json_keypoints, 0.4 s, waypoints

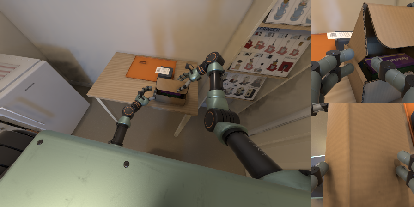R 621 -47 161, -9 61 -79, 99 -3 -13, 96, tips 0 -57 145, 12 56 147, -12 56 146. L 564 129 125, 91 -40 -10, -40 -92 3, 22, tips 0 21 146, 12 -19 147, -12 -19 147. Base. Head 12 58. Camera 120 13 685, 52 11 -85, 21 -98 0
{"right": {"points": [631.5, -119.7, 256.1, 563.6, -45.2, 169.0, 678.4, -48.9, 153.4], "thumb": [0.0, -56.8, 145.4], "index": [11.5, 56.2, 146.6], "middle": [-11.5, 56.0, 146.2]}, "left": {"points": [454.7, 176.5, 136.6, 555.6, 109.1, 125.1, 572.5, 148.0, 124.0], "thumb": [0.0, 20.7, 145.8], "index": [11.5, -19.0, 146.6], "middle": [-11.5, -18.7, 146.5]}, "base": [0.0, 0.0, 0.000], "head": [0.210, 1.012]}

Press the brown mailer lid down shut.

{"right": {"points": [635.7, -119.5, 230.6, 573.4, -45.1, 139.7, 687.7, -49.4, 130.2], "thumb": [0.0, -55.7, 145.8], "index": [11.5, 56.1, 146.2], "middle": [-11.5, 55.5, 146.1]}, "left": {"points": [465.7, 225.2, 176.7, 553.3, 141.7, 159.6, 578.0, 180.3, 159.3], "thumb": [0.0, 22.3, 145.7], "index": [11.5, -21.2, 146.7], "middle": [-11.5, -20.6, 146.7]}, "base": [0.0, 0.1, 0.000]}
